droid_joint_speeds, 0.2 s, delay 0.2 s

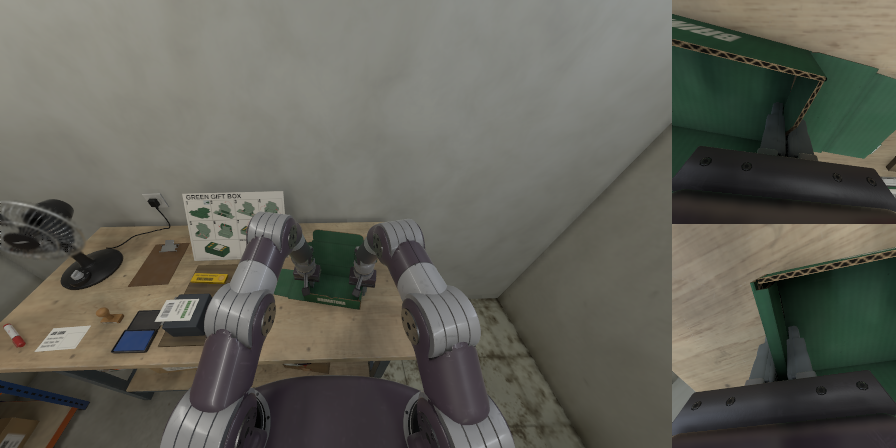R joints -13 51 23 79 -1 26 23, 486 -92 17, 0 -1 -100, 15 99 -1, 14. L joints -10 61 3 93 0 15 4, 518 110 17, 14 -2 -99, 11 99 -1, 7. Torso joints 838. Base. Camera 24 1 818, 73 1 -69, 1 -100 0

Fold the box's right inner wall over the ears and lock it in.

[0.06, 0.01, -0.03, -0.03, 0.01, 0.05, -0.36, 0.96, -0.04, -0.08, 0.03, 0.09, -0.12, -0.02, 0.33, 1.00, 0.001, 0.000, 0.000, 0.00]
